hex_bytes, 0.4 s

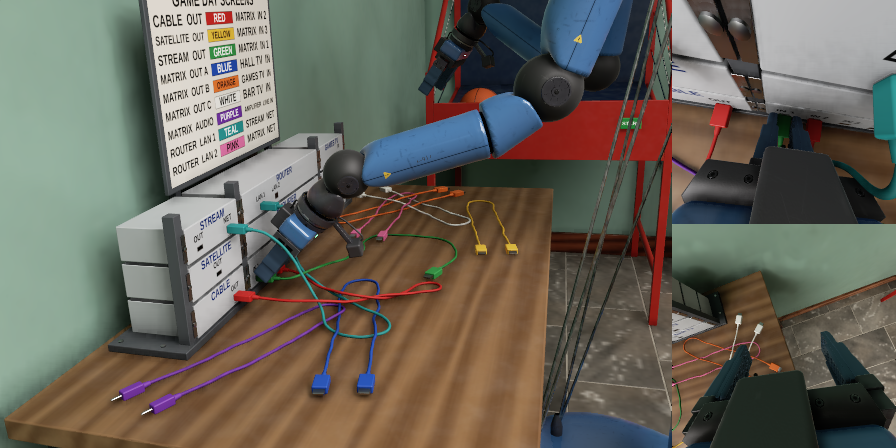R 232 192 1711, -51 82 27, 47 0 88, 94. L -137 405 1054, -63 75 20, 31 0 95, 19. Base. Camera 446, -2 30 95, 100 6 0

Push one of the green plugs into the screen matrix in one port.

8008008008008008000007AE7F87A6800800800FFF8088007FB
